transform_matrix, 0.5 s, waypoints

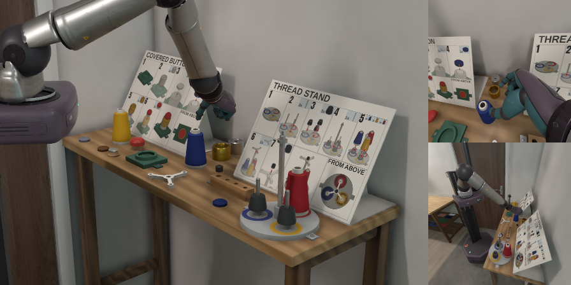R 497 347 171, -32 57 -76, 87 49 0, 38, tips 15 10 125, 15 83 126, 7 43 74, -10 40 66, -21 40 59. Base. Camera 359 -1384 674, 8 94 -32, 100 -9 0
matrix: -0.369 0.874 -0.315 0.497 0.664 0.485 0.569 0.347 0.650 0.000 -0.760 0.171; gripper: 0.038; thumb: 0.015 0.010 0.125; index: 0.015 0.083 0.126; middle: 0.007 0.043 0.074; ring: -0.010 0.040 0.066; little: -0.021 0.040 0.059
base: 0.000 0.000 0.000

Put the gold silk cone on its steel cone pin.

matrix: -0.287 0.918 -0.275 0.363 0.672 0.397 0.624 0.500 0.682 -0.005 -0.731 0.166; gripper: 0.039; thumb: 0.015 0.009 0.125; index: 0.015 0.084 0.125
